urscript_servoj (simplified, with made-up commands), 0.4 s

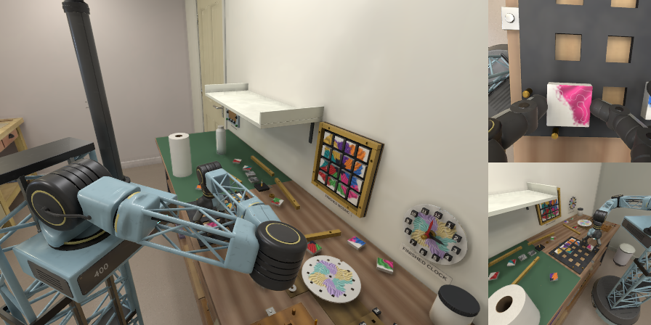R joints -8 100 79 136 -107 81 98, 160 442 1022, -10 11 -99, 68 73 2, 49, tips 0 -38 176, 30 98 175, 0 34 178, -30 107 171. Torso joints 766. Base. Camera 643 -313 1734, -36 83 -42, 91 40 1
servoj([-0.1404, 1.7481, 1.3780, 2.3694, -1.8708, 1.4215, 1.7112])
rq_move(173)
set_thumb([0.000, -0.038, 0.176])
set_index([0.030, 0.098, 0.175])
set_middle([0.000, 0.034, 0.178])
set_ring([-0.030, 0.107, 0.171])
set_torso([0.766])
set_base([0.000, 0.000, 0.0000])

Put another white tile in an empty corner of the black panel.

servoj([-0.1413, 1.7552, 1.3529, 2.3658, -1.8924, 1.4088, 1.7051])
rq_move(197)
set_thumb([0.000, -0.032, 0.175])
set_middle([0.000, 0.026, 0.176])
set_ring([-0.030, 0.109, 0.170])
set_base([0.000, 0.000, -0.0007])
